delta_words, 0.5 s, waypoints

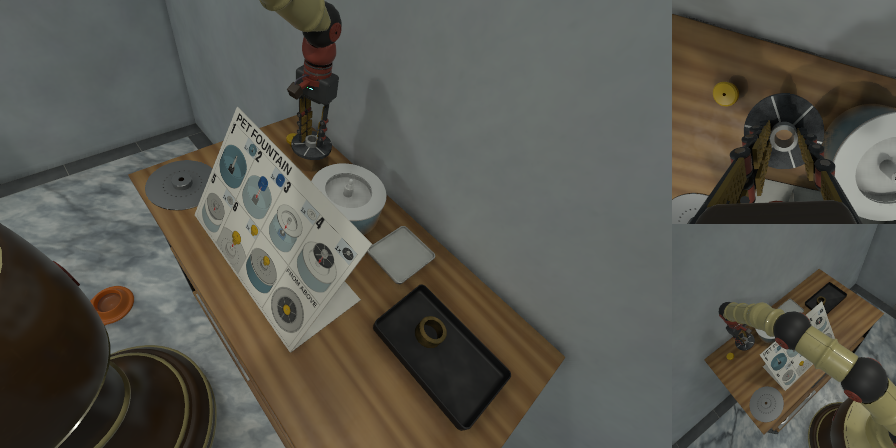R 8 565 728, 1 100 0, 84 -1 -55, 35. Base. Camera 687, 10 79 61, 99 -12 0

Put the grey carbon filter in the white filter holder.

R right 35 up 88 near 61 tipaway 0 close 35 B500500500
